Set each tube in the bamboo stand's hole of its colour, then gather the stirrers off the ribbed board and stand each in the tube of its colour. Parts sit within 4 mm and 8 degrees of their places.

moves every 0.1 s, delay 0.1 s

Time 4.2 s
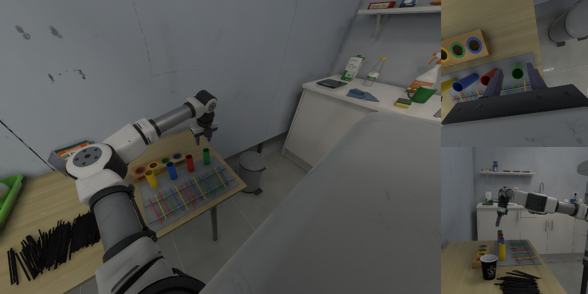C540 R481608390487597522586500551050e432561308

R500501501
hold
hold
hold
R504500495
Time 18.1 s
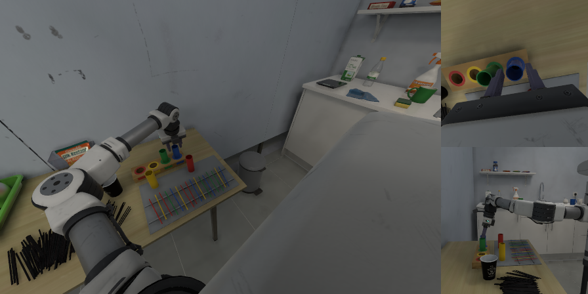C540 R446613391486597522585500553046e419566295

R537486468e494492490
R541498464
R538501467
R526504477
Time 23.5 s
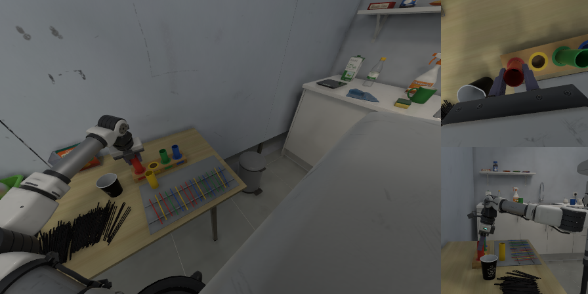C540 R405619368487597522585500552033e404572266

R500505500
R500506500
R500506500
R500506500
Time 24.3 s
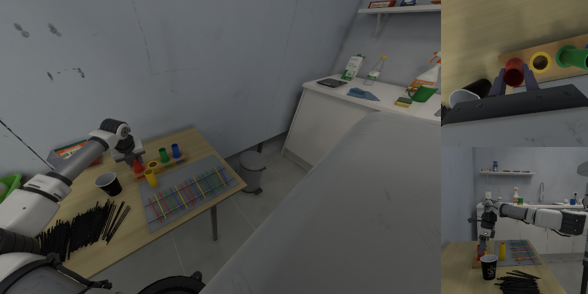C540 R405624368487597522585500552033e404574265

hold
hold
hold
hold
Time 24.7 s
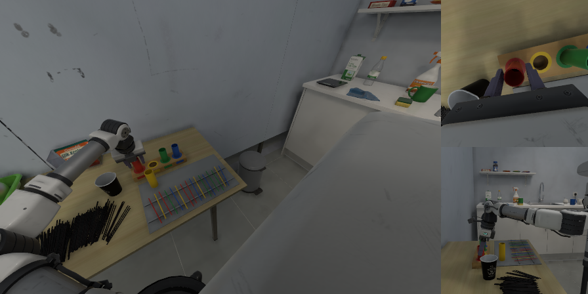C540 R405624368487597522585500552046e404574265

hold
R500491500
R501479499
R505465496
R512459490500500500504
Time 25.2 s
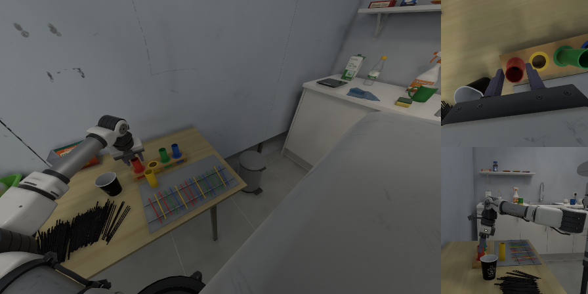C540 R406614367487597522585500552046e404570265

R526469480
R538486470
R543498466
R539501468499499500500e496501481
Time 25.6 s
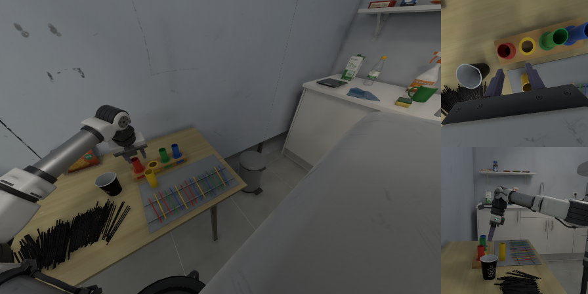C540 R419607357486596523585500552050e403564258

R527504478
R514506489
R505506496
R502504499
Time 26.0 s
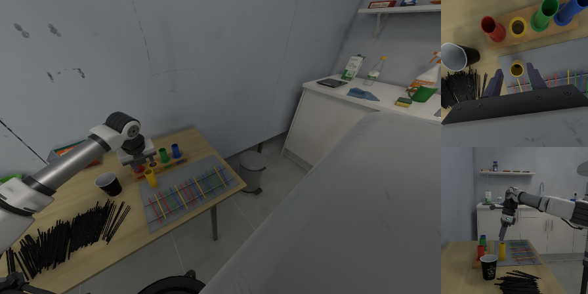C540 R427609351486597522585500553050e402566255

hold
hold
hold
R501508500
R502518499
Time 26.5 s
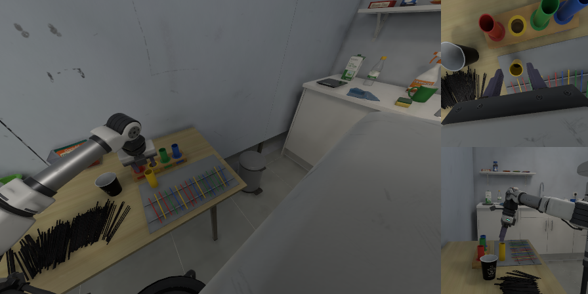C540 R427611351486597522585500553050e402566255

R501528499
R501532500
R501527500
R500518500501501499472
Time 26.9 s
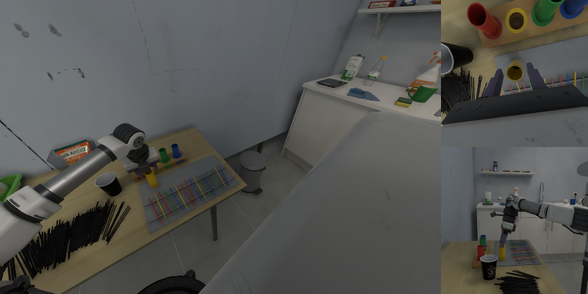C540 R427621351486597522585500553050e402572254

R499508499
R500504499500500500500
hold
hold
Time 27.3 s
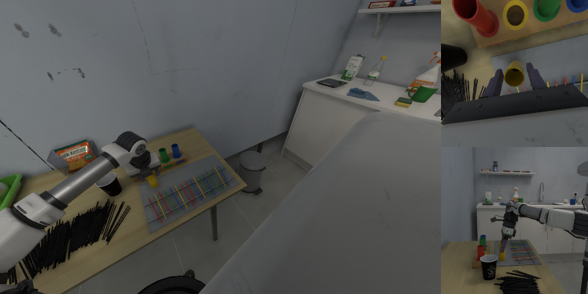C540 R428625350487597522585499553036e401573254

hold
hold
hold
R500491500
R499480502
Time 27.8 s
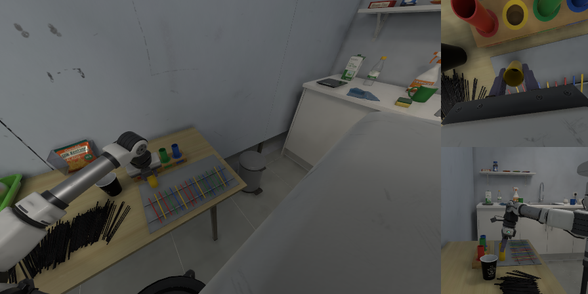C540 R428622350487597522585500553033e401572254

R496467511
R492461523
R487470538e508488533
R483486548
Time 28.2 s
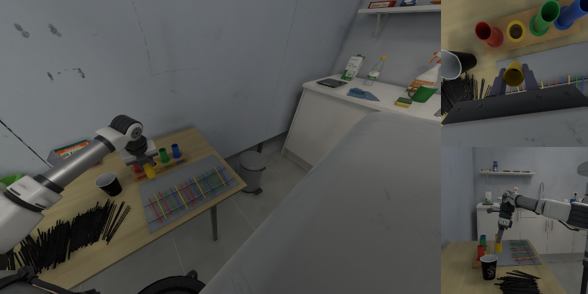C540 R423610362487597522585500553033e403566262

R483502550
R485510544
R491514527
R496514510
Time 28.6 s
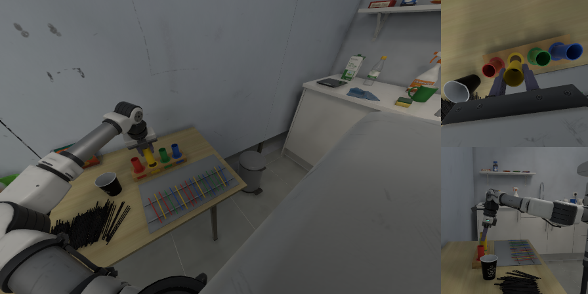C540 R419613376487597521585500553033e408567276

R499509501
R500505500
R500502500
hold
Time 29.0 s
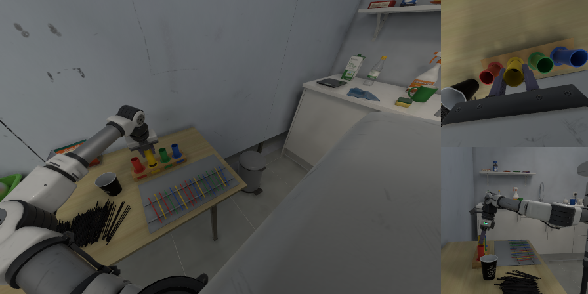C540 R419615377487597522585500553033e408568276

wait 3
R499501499
R499503498
R499505498
R500506499
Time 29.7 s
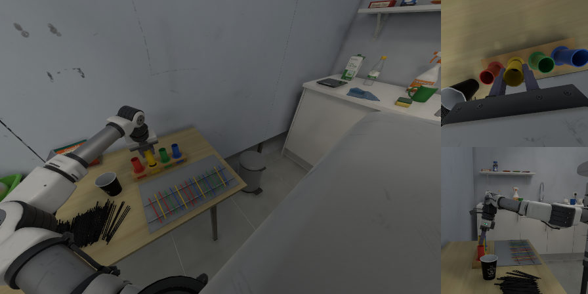C540 R418616376487597522585500553033e407569275

R500506500
R500506500
R500506500
R500506500
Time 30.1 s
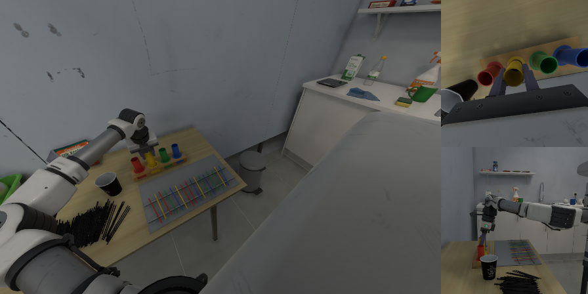C540 R418619376487597522585500553033e407570275

R500506500
R500506500
R500506500
R500506500
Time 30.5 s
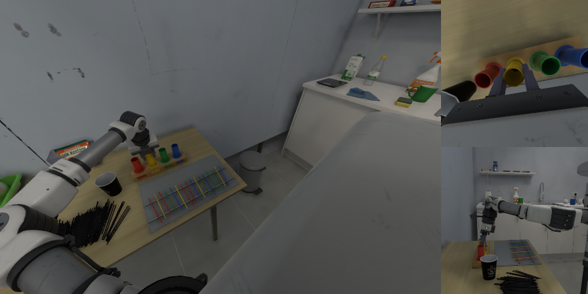C540 R418621376487597522585500553033e407571275

R500506500
R500506500500500500513
R500504500
hold
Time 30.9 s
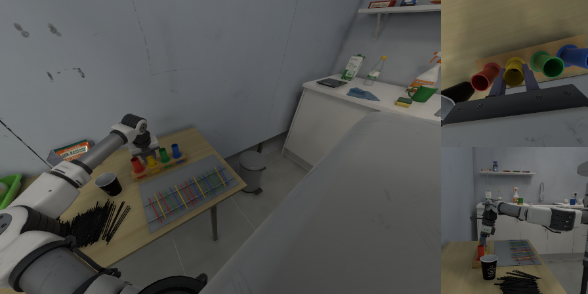C540 R418624376487597522585500553033e407572275

hold
hold
hold
R500491500
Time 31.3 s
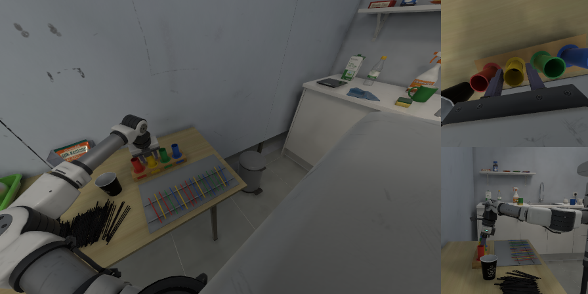C540 R418624376487597522585500553046e407572275

R501481498
R505468493499499499500
R508464485496499497467
R508471479491498494500
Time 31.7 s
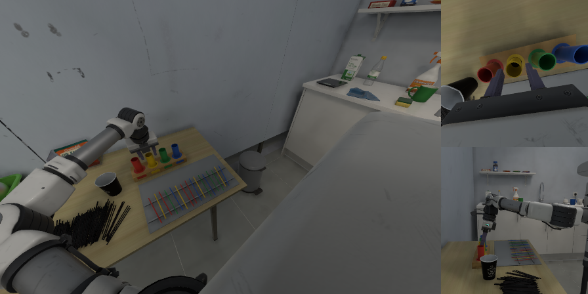C540 R420611372489598518585499553046e407566274

R506485474486497491500
R502498472484496489500
R499507470484496488500
R496515468484496488500e498503497
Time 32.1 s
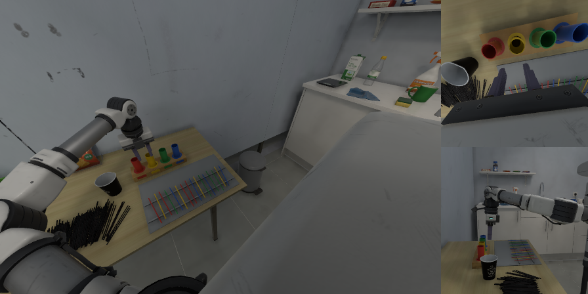C540 R421610362502600500582499558022e407564273

R495521468484496488500e498497493
R495525470484496488500e499495495
R497528471484496488500e500497499
R500529475485497489500e500504502
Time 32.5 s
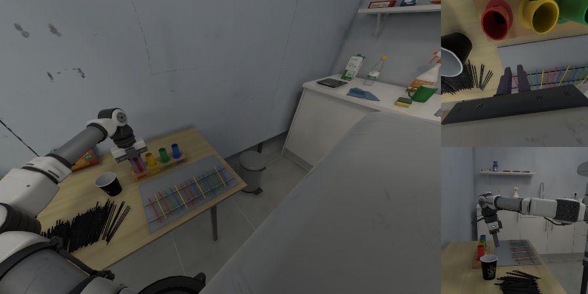C540 R419621347521594475578499563013e407564272

R502527480487497491500e500511503
R504521487492498494500e500510504
R503514493e499508500
R502506497
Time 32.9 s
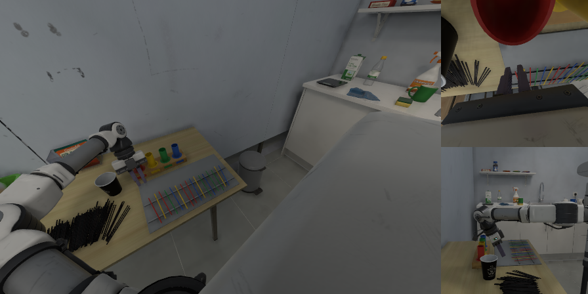C540 R421628343529590467576500565013e406567272

R501502499
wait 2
R500500500
hold
R500500499
R503500495
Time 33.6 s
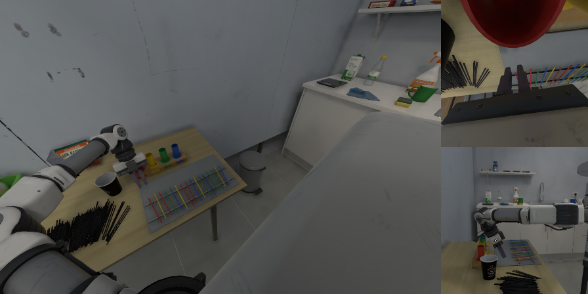C540 R421629342528590467576500565013e406568272

R506500490
R508500487
R508500486
R507500489
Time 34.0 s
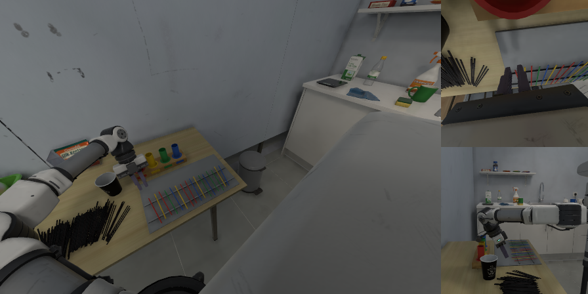C540 R423629338528590467576500565013e405567267

R505500493499500500500
R503500497
R501500498
R500500499
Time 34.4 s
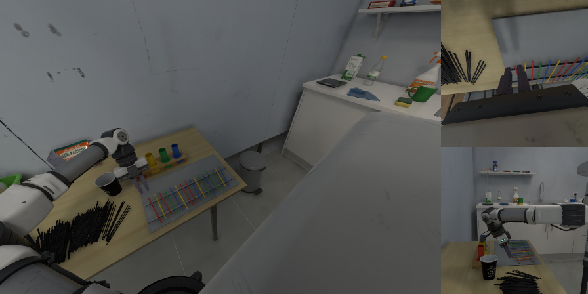C540 R425629336528590466576500565013e404567265

hold
hold
R504509495
R507517491501500500500
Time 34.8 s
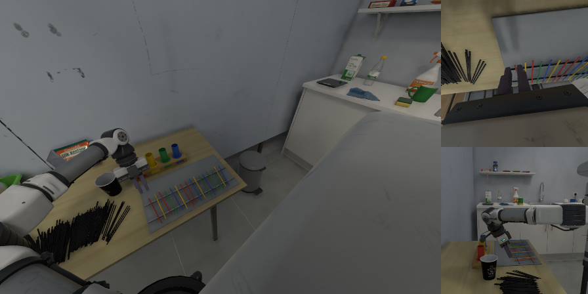C540 R426630335528590466576500565013e404567265

R506520491
R504516495
R502511498
R500506499
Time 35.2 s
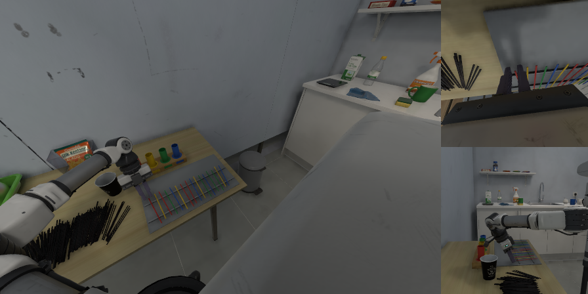C540 R428637332528590467576500565013e403571262

hold
R500502500
hold
hold
R500502500500500500487
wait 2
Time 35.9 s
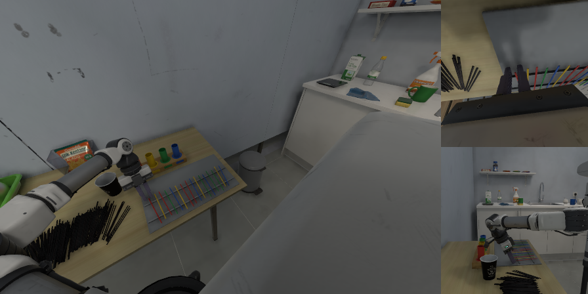C540 R427637332528590467576500565008e403571263

hold
hold
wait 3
R500495501501500501500
R499486503503500502500
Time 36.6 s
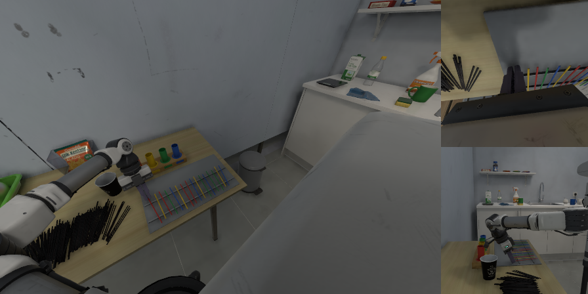C540 R428636332528590467576500565003e403571262

R496473505508501506500
R495465508512501510500
R493460510514500512500
R492460512515500512500e503468484
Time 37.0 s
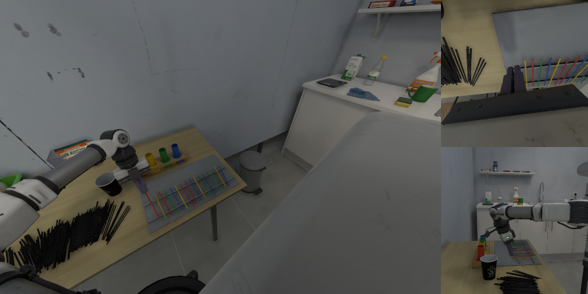C540 R425621336514598484577500564003e403561257

R491460514515501512500e504470485
R490460515515501512500
R490460516515500512500
R489460516515500512500
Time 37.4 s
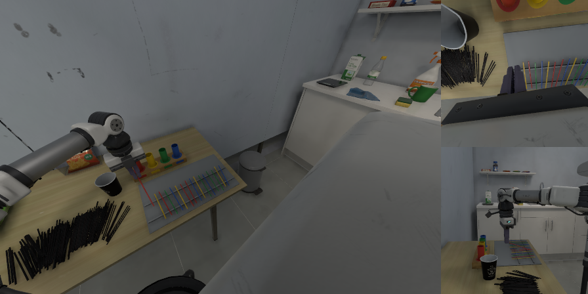C540 R421605343497600505577499564003e405550251

R489461517515500512500
R488463518515501512500e502492491
R488465518515501512500e499502494
R488466518515500512500e499501494
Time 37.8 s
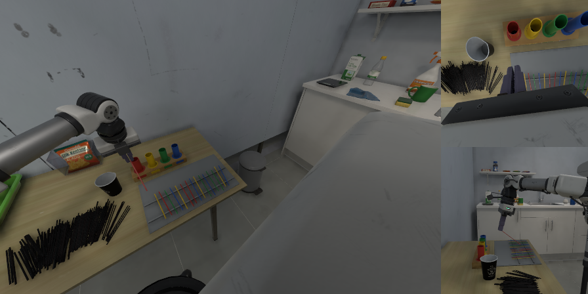C540 R416590350480594526578499563003e406546248

R488468519516500513500
R488470519516500513500
R488472518515500512500
R488474518515501512500
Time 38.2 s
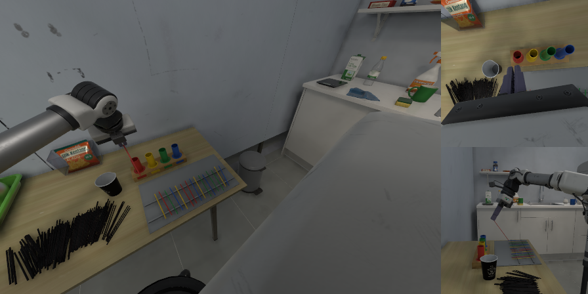C540 R411579357466583543578499563003e407544245

R488478517515501513500e497507496
R489481517515500513500e494516499
R489484516515500512500e494517499
R490487515515500512500
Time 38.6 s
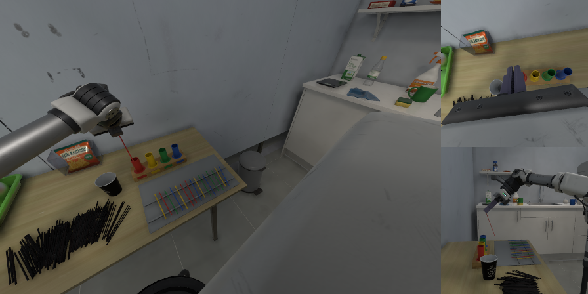C540 R407570364453565560578500562003e405548245

R491491513514500512500
R493495511513501511500
R496498508510501508500
R497500504507501505500
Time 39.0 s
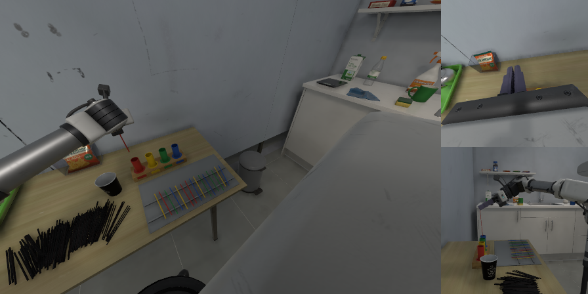C540 R404568369445545571579500561003e404551243

R499500502503500502500
hold
hold
hold
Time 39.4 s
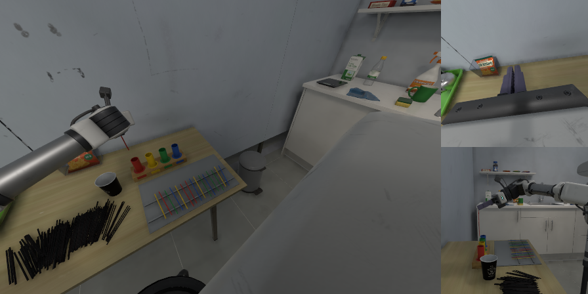C540 R403568369445543571579500562003e404552243

hold
hold
R499500499
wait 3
R500509500
